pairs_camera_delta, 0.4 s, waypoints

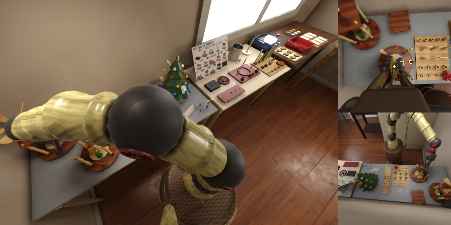R -464 119 619, -19 27 94, 85 -44 30, 7. Base. Camera 1589, 1 -55 -84

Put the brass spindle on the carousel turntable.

position x=+1 y=+8 z=+1 rotation rx=+0.5 ry=+0.7 rz=-0.4 grip=-7 | base forward=+0 left=+0 turn_left=+0.0
